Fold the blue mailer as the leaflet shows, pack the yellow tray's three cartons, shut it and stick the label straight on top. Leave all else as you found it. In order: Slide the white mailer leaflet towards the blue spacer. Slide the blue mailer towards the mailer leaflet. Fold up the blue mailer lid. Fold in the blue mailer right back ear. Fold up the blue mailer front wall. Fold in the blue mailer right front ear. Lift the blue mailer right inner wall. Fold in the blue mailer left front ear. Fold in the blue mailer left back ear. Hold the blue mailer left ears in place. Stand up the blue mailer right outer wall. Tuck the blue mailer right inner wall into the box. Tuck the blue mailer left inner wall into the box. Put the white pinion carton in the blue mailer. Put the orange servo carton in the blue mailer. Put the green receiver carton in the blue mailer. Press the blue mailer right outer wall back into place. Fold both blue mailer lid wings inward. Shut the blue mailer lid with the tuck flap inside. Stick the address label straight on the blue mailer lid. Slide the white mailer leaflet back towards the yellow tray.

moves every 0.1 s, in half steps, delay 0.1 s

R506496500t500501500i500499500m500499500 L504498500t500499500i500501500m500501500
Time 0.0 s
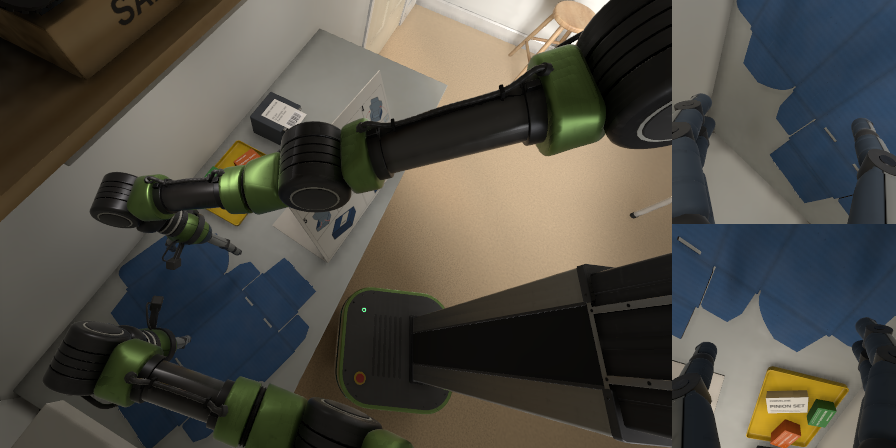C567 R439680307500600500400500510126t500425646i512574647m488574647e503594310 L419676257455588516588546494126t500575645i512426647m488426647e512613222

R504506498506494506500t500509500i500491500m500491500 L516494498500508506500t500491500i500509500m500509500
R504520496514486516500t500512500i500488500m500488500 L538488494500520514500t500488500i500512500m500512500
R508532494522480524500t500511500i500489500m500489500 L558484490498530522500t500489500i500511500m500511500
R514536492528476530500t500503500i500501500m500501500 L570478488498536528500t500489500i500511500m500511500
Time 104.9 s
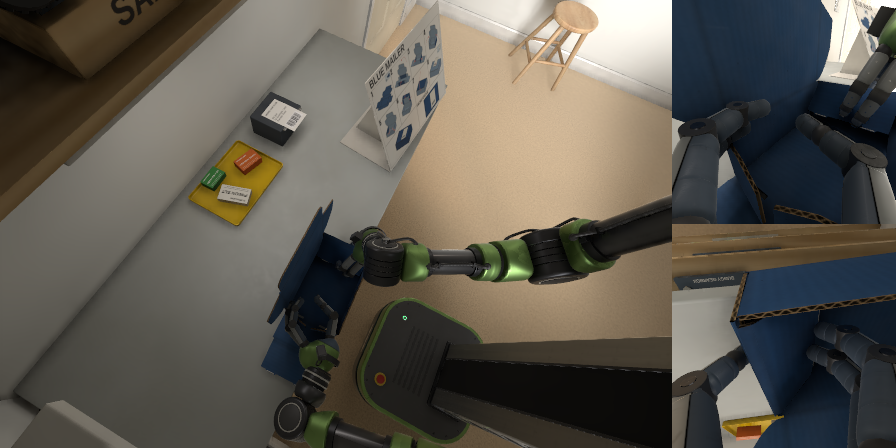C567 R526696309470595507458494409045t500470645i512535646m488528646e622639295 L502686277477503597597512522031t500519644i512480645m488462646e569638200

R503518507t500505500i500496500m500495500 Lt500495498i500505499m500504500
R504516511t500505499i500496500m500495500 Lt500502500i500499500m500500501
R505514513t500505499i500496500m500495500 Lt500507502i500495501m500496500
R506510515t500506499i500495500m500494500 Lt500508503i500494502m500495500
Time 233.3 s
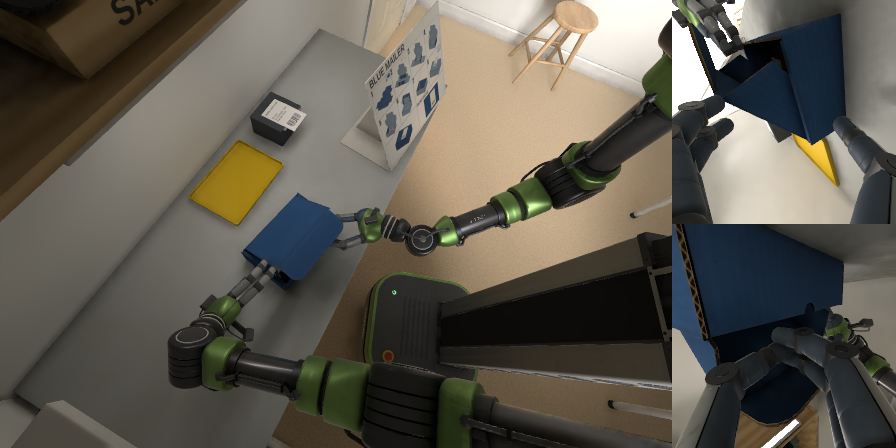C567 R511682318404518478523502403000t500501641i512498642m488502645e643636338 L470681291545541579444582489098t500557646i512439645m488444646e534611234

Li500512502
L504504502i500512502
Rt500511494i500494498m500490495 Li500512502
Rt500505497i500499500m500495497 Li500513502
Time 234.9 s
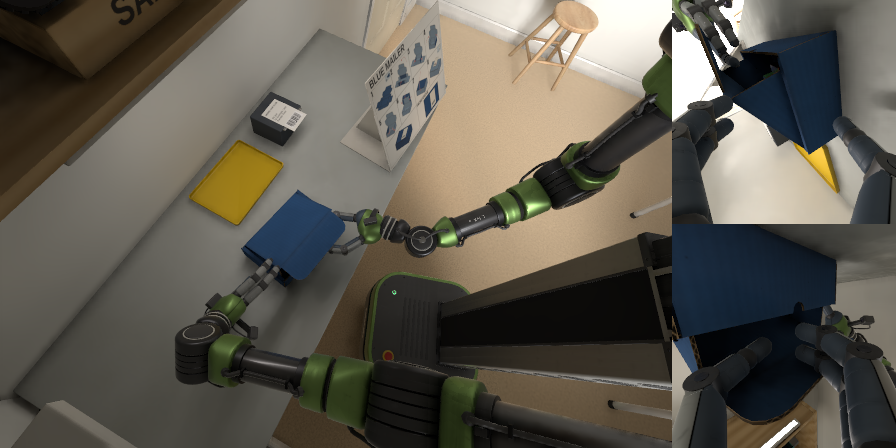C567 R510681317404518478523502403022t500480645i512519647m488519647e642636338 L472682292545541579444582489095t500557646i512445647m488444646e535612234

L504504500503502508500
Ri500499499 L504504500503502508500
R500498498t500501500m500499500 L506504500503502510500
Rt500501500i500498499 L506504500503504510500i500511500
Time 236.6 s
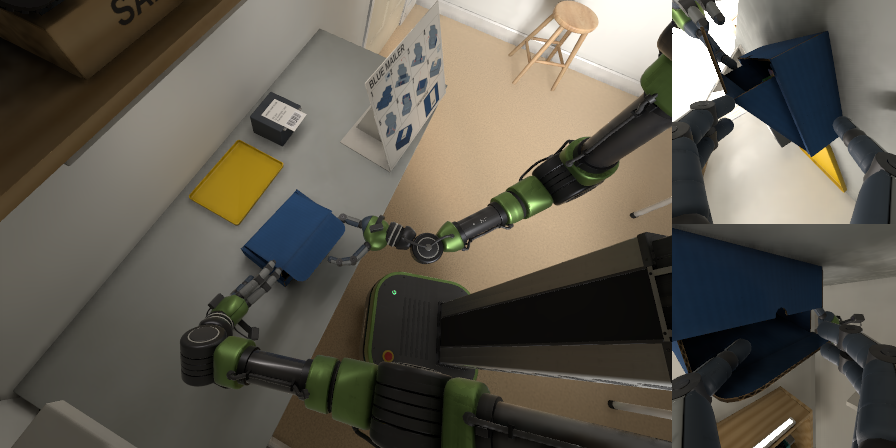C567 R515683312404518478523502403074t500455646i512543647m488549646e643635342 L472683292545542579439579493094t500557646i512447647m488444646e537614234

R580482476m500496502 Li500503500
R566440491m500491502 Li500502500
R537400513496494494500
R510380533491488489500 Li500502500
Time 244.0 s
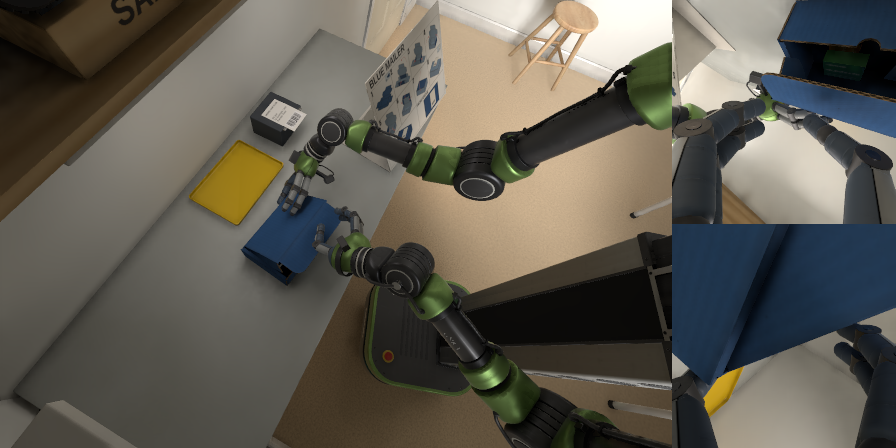C567 R484684340456542421529423443096t500443646i512556647m488556646e593635341 L513662319470553580419531450035t500527646i512475646m488474647e601639220

L506552494509500515500
L498552498514500523500
L494556502518498529500
R500500500502500502500 L486556507523500534500
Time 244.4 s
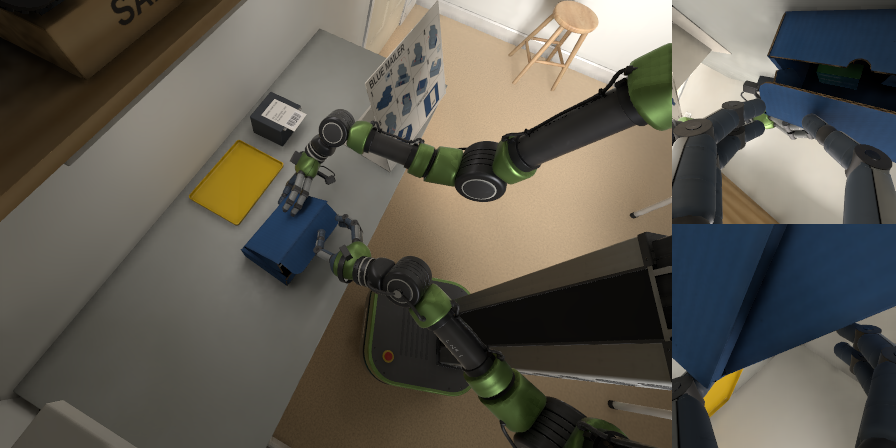C567 R484684340455542421528423443096t500443646i512556647m488556646e593635340 L513671318465544583416525451034t500525645i512474646m488474647e605639216

L483552513525500536500t500502500
R502502498502498502500 L479546518522502532500t500503500
R504502496502498504500t500501500 L479538520518502527500
R506506496502496506500 L487526517513502517500t500504501
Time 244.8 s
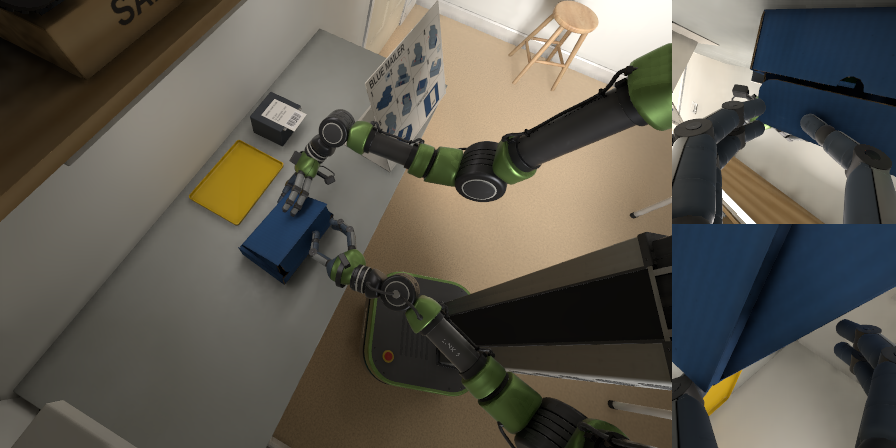C567 R484684340455543422529424442097t500442645i512556647m488556646e593635340 L510678319459528587413516453033t500524644i512474646m488474647e604639216

R508510493505494510500 L497518508t500505502
R507514491507492512500 L506512502t500506502
R507516489507492514500t500502500 L510510495t500507502
R507518489507492514500 L513510491
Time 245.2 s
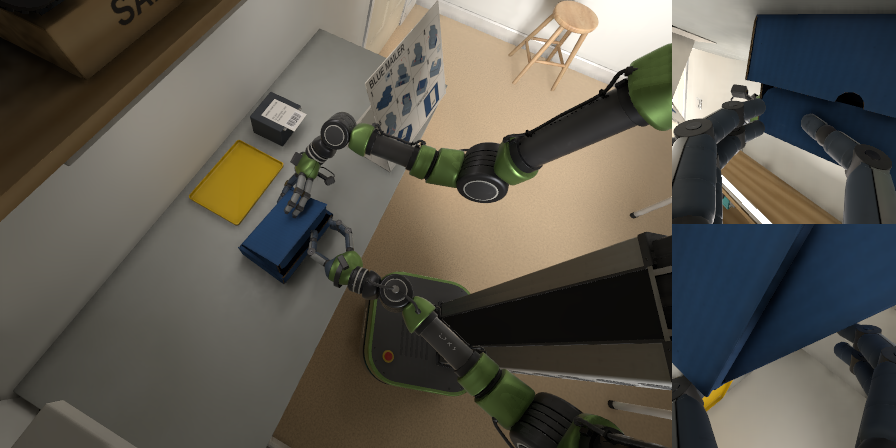C567 R484685339455543422536428440096t500443645i512556646m488556646e595636340 L510681321458522588412513455035t500526645i512474646m488474647e603639218

R507518489507492514500t500502500i500499500 L513508489500500500500
R507516489 Lt500505501
R507512491i500497500
Rt500501501i500497501
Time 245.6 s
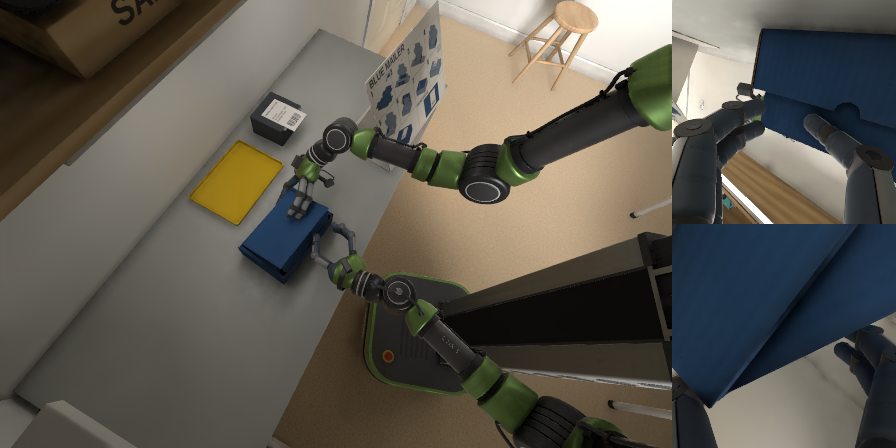C567 R485687339455542421542432440096t500444645i512557646m488556646e596636339 L512683319458523588412513455037t500528646i512474646m488474647e604639217

hold
Ri500497501
L498494500
Lt500502500
R504504496502500502500i500496501 L502494498
R496504498504498504500t500501500 L515490487t500501500
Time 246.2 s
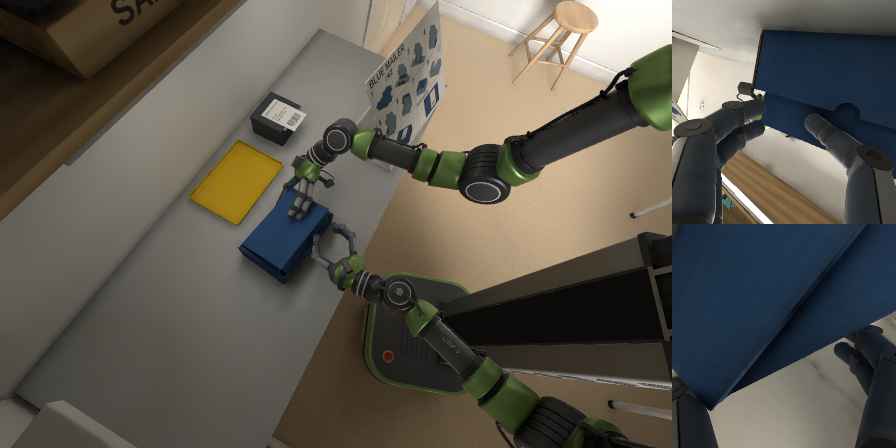C567 R485687339455542421542432440096t500444646i512557646m488556646e596636339 L512683319458523588412513455037t500529646i512474646m488474647e604639216

R488504499504498506500i500495501 L532484472
R488506499507498508500 L540474449t500499500
R492508499507498508500t500499500i500493501 L535466433t500498500
R498512496507498508500 L522468442
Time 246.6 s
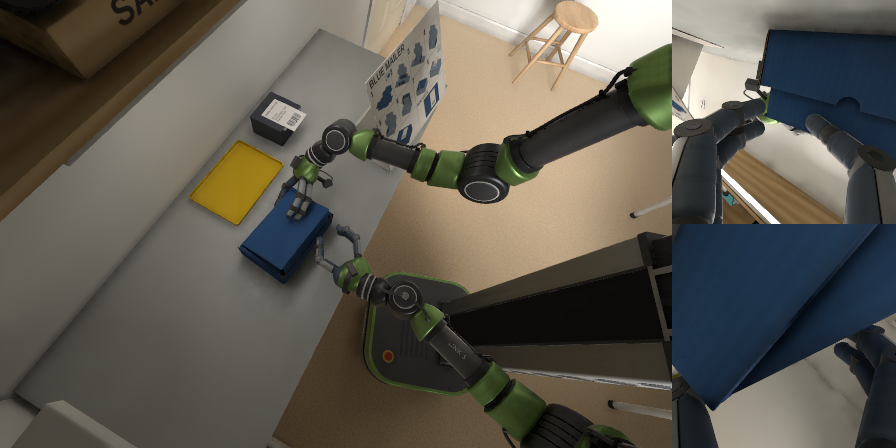C567 R483688339455542421544434439096t500444646i512559646m488556646e595636340 L516680315458523588412513455038t500529646i512474646m488474647e609638210

R500514496505496508500i500491501 Lt500498500
R500516496505496508500i500491501 L505490484
R500516496505498508500i500490501
R502516498
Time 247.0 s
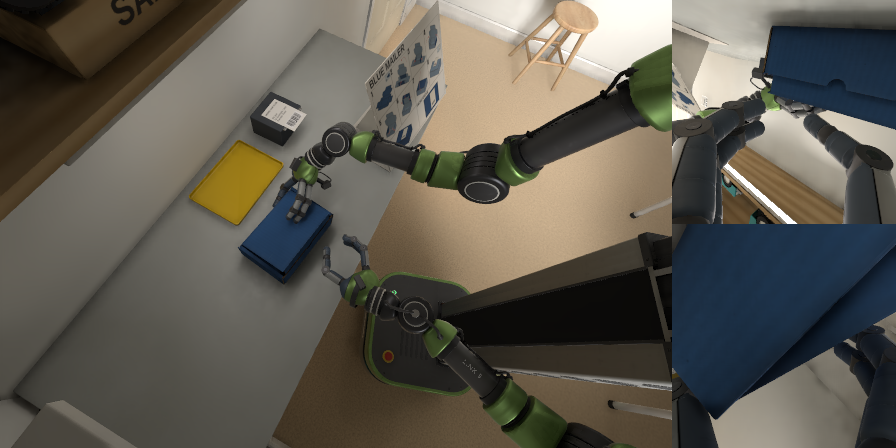C567 R483689338455542421548437439096t500443646i512558646m488556646e595636340 L518677309458523588412513455036t500527646i512474646m488474647e613637207

R502514498504500504500i500490501
R504514498i500489501
R502512498502498504500
R502510498i500490501
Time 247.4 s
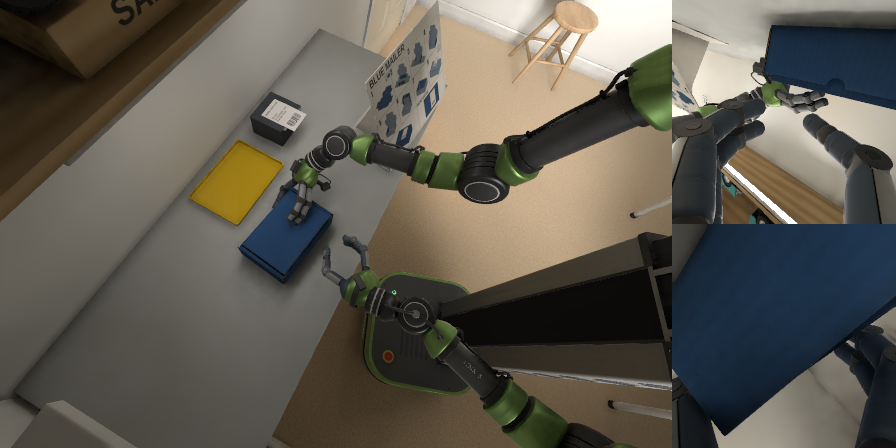C567 R483692338454542422549439438095t500443646i512556646m488556646e595636339 L518677309458522588412513455036t500527646i512474646m488474647e613637207

hold
Ri500491501
hold
hold
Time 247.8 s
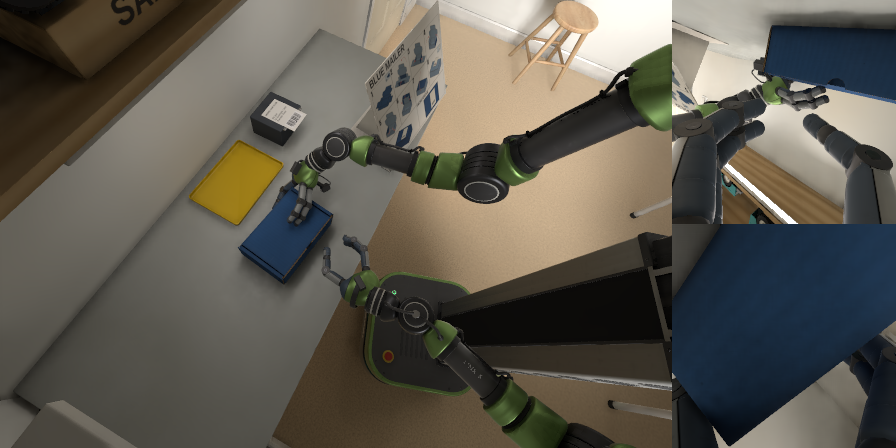C567 R483692338455542421550439439095t500443646i512555646m488556646e595636340 L518677309458522588412513455036t500527646i512474646m488474647e613637207

Rt500504500i500497501m500495501 L492474473t500508500i500492500m500492500
Ri500498500m500495500 L482450445500498498500t500516500i500483500m500483500
R502500500i500499500 L469446430495492488500t500524500i500476500m500476500
Rt500501500i500496501m500499500 L463458435490486477500t500527500i500473500m500473500
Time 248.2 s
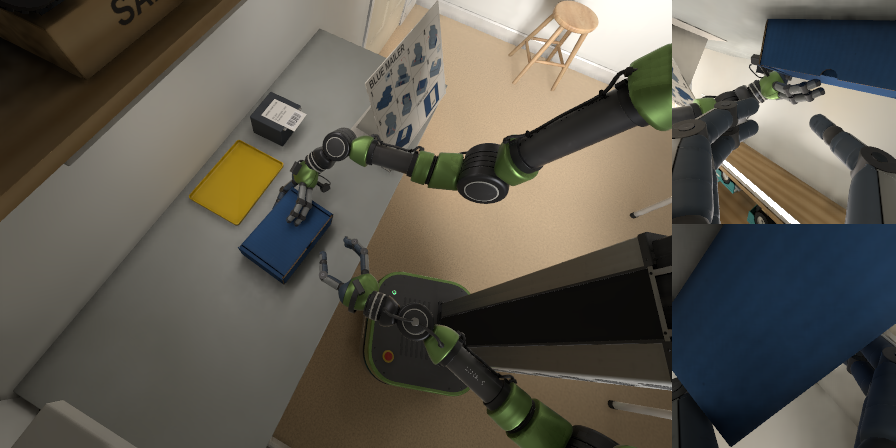C567 R483693338454542421550439439090t500447646i512557646m488551646e595636340 L515672303458524587413514454063t500541646i512461647m488461647e617636206

R504498498t500509500i500489501m500494501 L460476447485482465500t500526500i500473500m500476500
R504498496t500518499i500482501m500487500 L459488455483482459500t500524500i500478500m500478500
R499500484502490500500t500521499i500480501m500484500 L459494459483482457500t500515500
R494500470502478500500t500510500i500487501m500493500 L459496461481482457500t500510499i500490499m500489499
